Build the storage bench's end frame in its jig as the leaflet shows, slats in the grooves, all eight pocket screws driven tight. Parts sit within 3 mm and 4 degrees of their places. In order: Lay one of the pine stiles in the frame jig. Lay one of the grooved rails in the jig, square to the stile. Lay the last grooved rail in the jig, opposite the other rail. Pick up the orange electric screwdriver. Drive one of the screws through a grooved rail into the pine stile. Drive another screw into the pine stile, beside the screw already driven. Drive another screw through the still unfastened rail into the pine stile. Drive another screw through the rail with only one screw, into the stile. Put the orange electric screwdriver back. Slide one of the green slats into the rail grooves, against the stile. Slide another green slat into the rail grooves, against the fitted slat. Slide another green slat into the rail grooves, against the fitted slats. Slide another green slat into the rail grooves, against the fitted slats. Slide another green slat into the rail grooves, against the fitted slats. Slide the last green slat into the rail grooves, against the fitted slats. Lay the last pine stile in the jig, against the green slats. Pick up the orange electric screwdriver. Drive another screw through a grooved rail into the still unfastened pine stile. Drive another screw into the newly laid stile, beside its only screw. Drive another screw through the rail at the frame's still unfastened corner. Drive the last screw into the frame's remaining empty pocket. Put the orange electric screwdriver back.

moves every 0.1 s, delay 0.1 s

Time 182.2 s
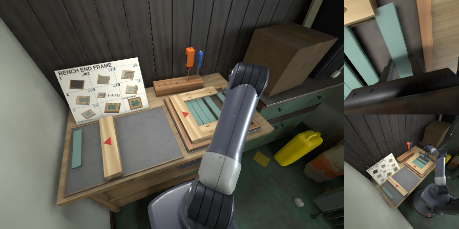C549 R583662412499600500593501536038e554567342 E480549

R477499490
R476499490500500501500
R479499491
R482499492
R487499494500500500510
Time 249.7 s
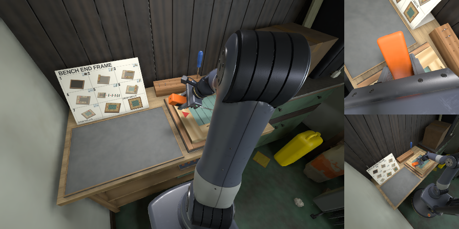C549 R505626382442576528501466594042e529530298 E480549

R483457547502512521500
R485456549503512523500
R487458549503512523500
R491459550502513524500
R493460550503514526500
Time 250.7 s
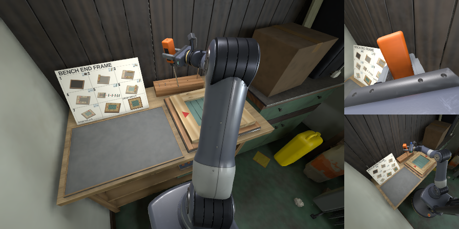C549 R489590437424513563563490577042e529542323 E480549

R482502545502508513500
R488507531501505509500
R495511516501503505500
R500507506
R500502501500501501500
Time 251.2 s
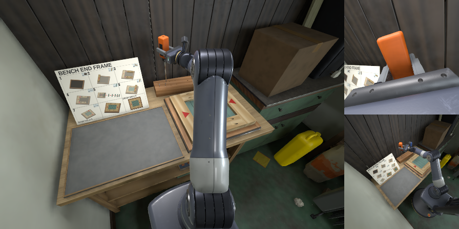C549 R482594454429499571571500571042e524554338 E480549

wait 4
R501498499
hold
R501498498
hold
hold
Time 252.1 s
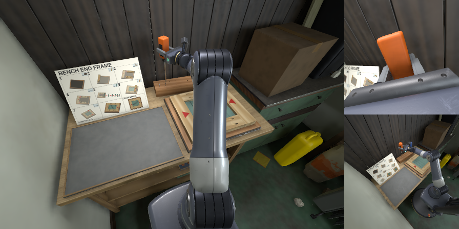C549 R482594454430499571571500570042e524555338 E480549

hold
R500501499501500501500
R500504499502500502500
R500505499
R500504499
R500504498
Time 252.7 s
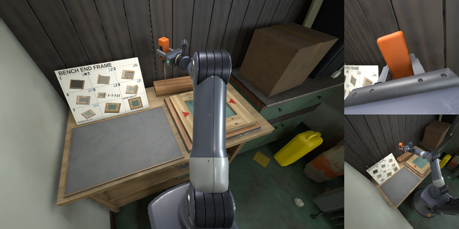C549 R482596454430496571571501570042e524556339 E480549

R500505498
R500505499
hold
hold
hold
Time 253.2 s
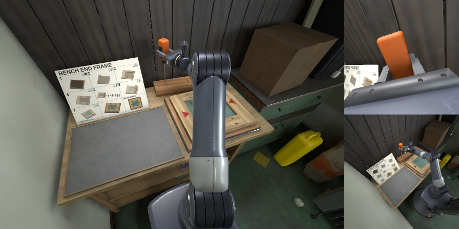C549 R482597454430495571571500570042e524557340 E480549

hold
hold
R501500499
R501494499
R501482499
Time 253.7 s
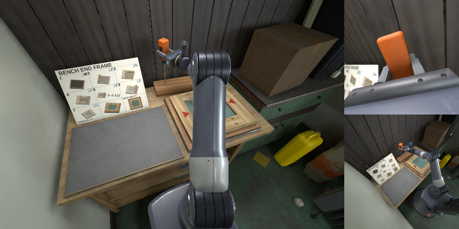C549 R482597454430495571571500570042e524557340 E480549

R500470499
R500467499
R500469499
R501480499
R501492498
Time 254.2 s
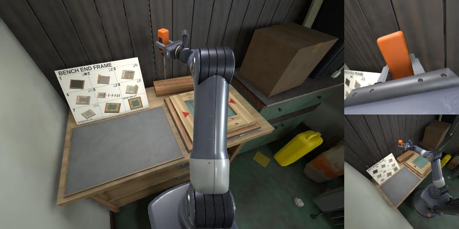C549 R482584454430496571571501570042e524552335 E480549

hold
hold
R506496488500498497500
R513493476500497494500
R520489464501497490500
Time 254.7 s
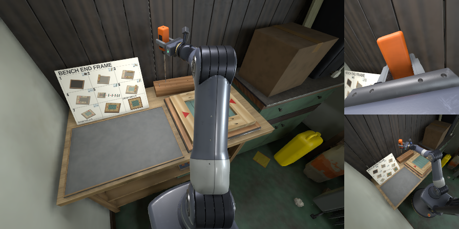C549 R483582452429498570570499571042e525550333 E480549

R524490456501496487500
R524492452501494485500
R519498454501493484500
R505509466501493481500
R489522480501492478500
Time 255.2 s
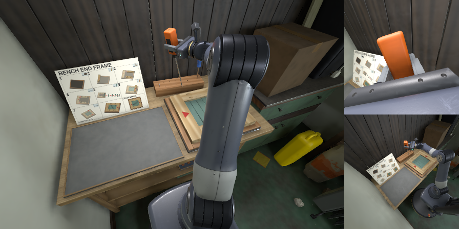C549 R494579430425514564562482577042e529538315 E480549

R480534487501491476500
R478543488502490474500
R483549487502490474500
R487555486502490473500
R493557485502491473500
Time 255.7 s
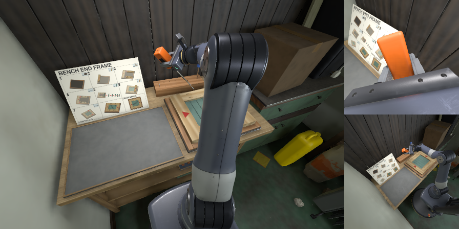C549 R486599422428546552533457584042e526537314 E480549

R498557484501491474500
R504558484501491475500
R508554486501492478500
R511542489501494483500
R513534492501496487500
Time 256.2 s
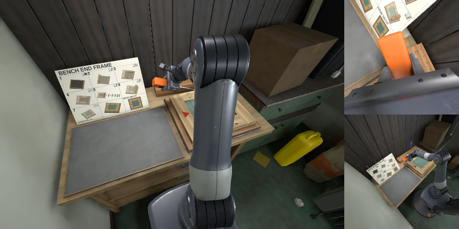C549 R485631414449575543495447585042e521539319 E480549

R516521498501498493500
R517513502
R512505503
hold
hold
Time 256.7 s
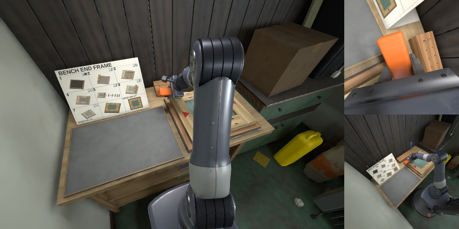C549 R492643413457580542485448584042e521542323 E480549

hold
R505500500
R510503502
R514504504
R516503505
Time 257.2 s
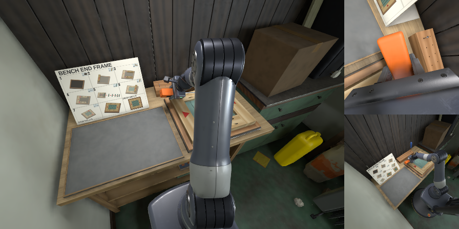C549 R495644414457580542485448584042e522543324 E480549

R518503505
R518503505
R515503505
R514503504
R512504503
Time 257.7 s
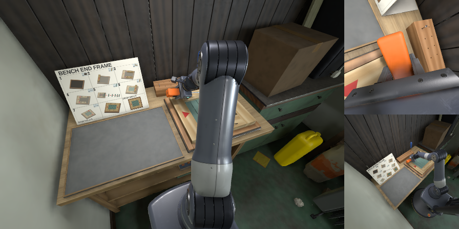C549 R504646417457580542485448584042e526545328 E480549

R511503502
R510502502
R511502503
R510502503
R509502503
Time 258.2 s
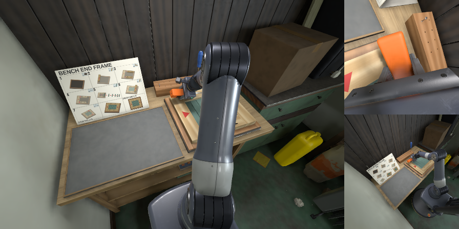C549 R509649419457580542485448584042e529547330 E480549

R509502503500500500500
R509501503
hold
R510501503
hold
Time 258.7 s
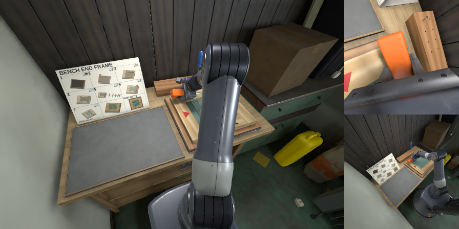C549 R510649420458580542485448584042e530548331 E480549

hold
hold
hold
R510500503
hold
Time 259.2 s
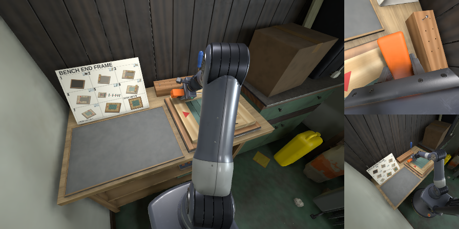C549 R510649420458580542485448584042e530548331 E480549

R510501503
R510501503
hold
R510500503
hold
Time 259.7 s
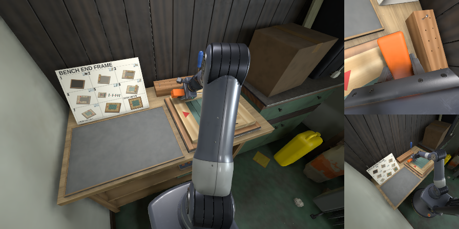C549 R510649420458580542484448584042e530548331 E480549

R510501503
hold
hold
R509500503
R509500503
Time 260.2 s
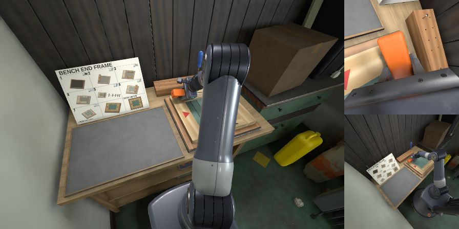C549 R511649420458580542484448584042e530548331 E480549

R509500503
hold
R509500503
hold
R509501503
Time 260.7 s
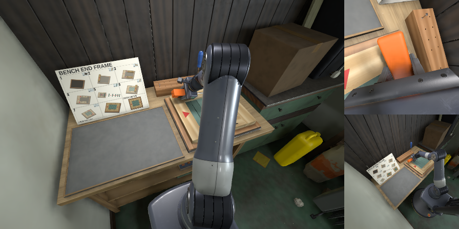C549 R511649420458580542485448584042e530548332 E480549

hold
R509500502
hold
hold
R508500503
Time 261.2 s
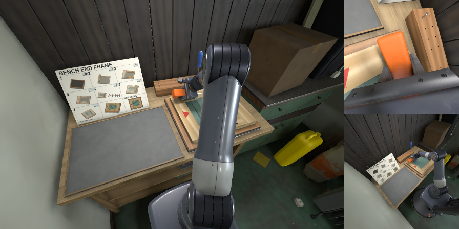C549 R512650420457580541484448584042e531548332 E480549

R508500503
hold
R508500502
R508500502
R508500502
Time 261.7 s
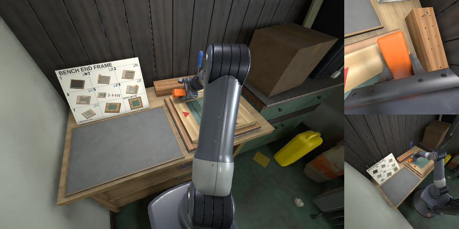C549 R512650420458580541484448584042e531549332 E480549

hold
hold
hold
hold
R508500502
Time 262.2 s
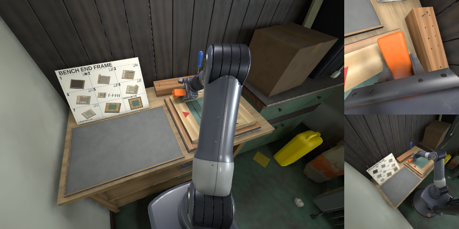C549 R512650420458580541484448584042e531549332 E480549

R508500503
R508500503
hold
R508500502
R509500502
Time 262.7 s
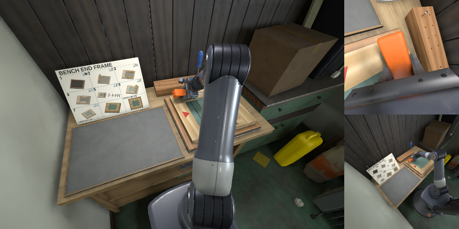C549 R512650421458581541484448584042e531549332 E480549

hold
hold
R508500503
R508500503
R509500503
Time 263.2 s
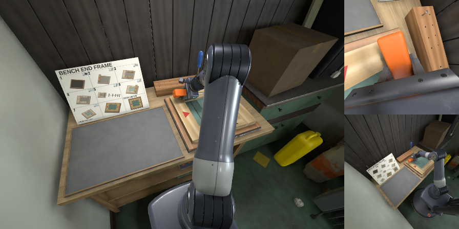C549 R513650421458581541484448584042e531549332 E480549

hold
hold
R509500503
hold
hold
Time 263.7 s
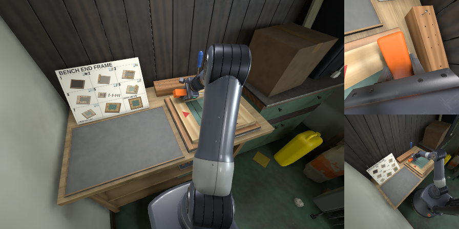C549 R513650421457581541484449584042e532549332 E480549

R509501503
hold
hold
R509500503
hold
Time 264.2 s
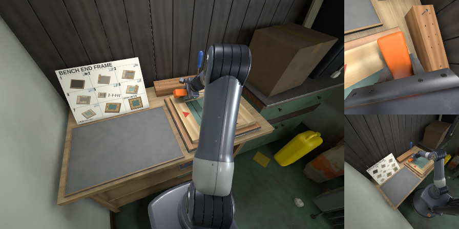C549 R514650421458581541484449584042e532549332 E480549

R509500503
hold
R509500503
hold
R509500503
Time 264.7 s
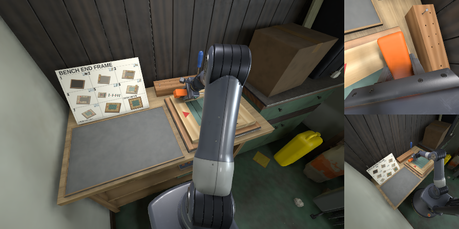C549 R514650421458581541484449585042e532549333 E480549

hold
R510500504
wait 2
R503498501
R496495498
R486492494
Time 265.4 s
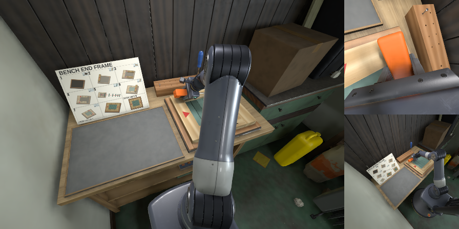C549 R514650421457581541484449585042e532549332 E480549

R477490491
R469487489500501500500
R467483489500501503500
R471473494500502508500
R477463500499505514500
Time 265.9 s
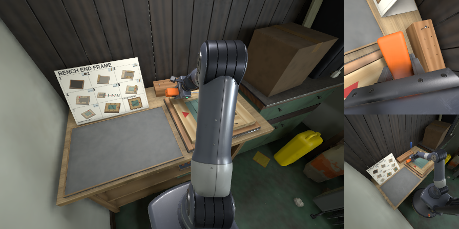C549 R500645417457579543487448584042e525545327 E480549

R479454504498507520500
R480448506499508524500
R484444507499509527500
R488444507499509528500
R492447506499510527500
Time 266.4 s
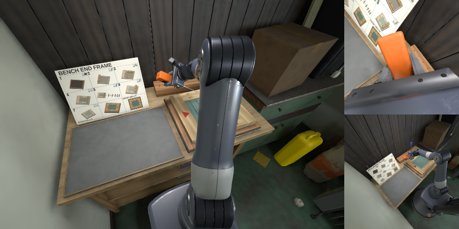C549 R489620419436560548518451585042e525540320 E480549

R496451504499510527500
R501455503499509527500
R503460504499509526500
R499470512498508524500
R492479523499508521500
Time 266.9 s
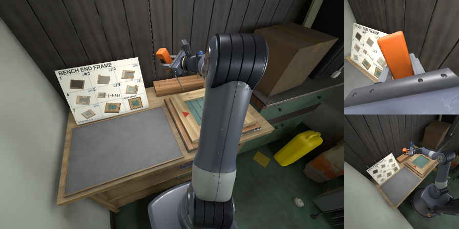C549 R487595422424525560554472580042e527537315 E480549

R483491537499507518500
R476498547499505515500
R474502548500505513500
R477504542500505511500
R485508528500503507500
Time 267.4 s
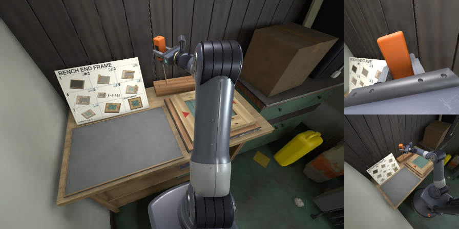C549 R477590443427502569568495573042e522547329 E480549

R492511515500501504500
R497507505500501502500
R499503501
hold
hold
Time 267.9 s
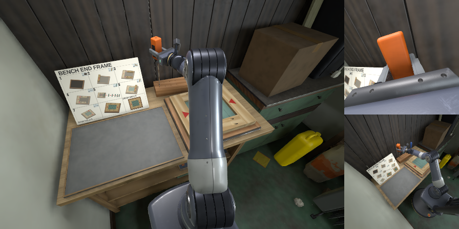C549 R473594452430496571571501570042e519554337 E480549

R500501498501500500500
R500503498
R500505499501500501500
R500505499
R500505498
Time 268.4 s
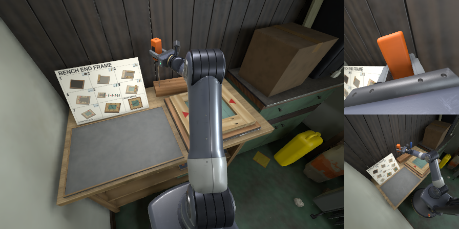C549 R473596452430495571571501570042e519555338 E480549

R500505498
R501505499
R501505500
R501505500499500499500
hold
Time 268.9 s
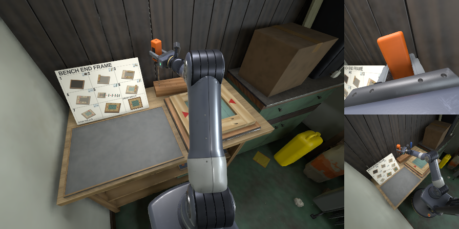C549 R472597452430494571571500571042e519556339 E480549

hold
hold
R501500499
R501494499
R500482499
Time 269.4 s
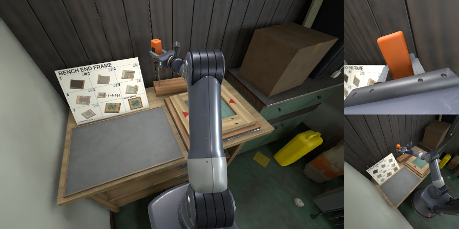C549 R473597452430495571571500571042e519555339 E480549

R500470499
R500466498
R501468499
R501479499
hold
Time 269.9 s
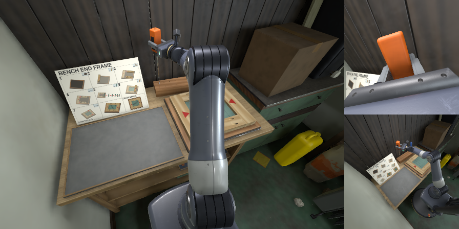C549 R472583452430495571571500571042e520551334 E480549

hold
hold
R507496488500499497500
R515493477501498494500
R524489465501497491500
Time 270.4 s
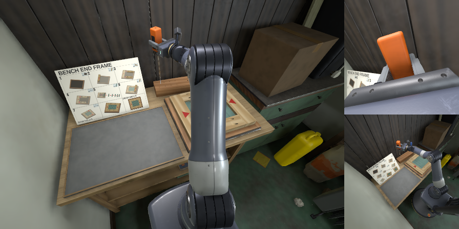C549 R475582448429497570570498571042e520549332 E480549

R529490457501495488500
R530492452501494486500
R526497455501494484500
R511508469501493481500
R494520486501492479500
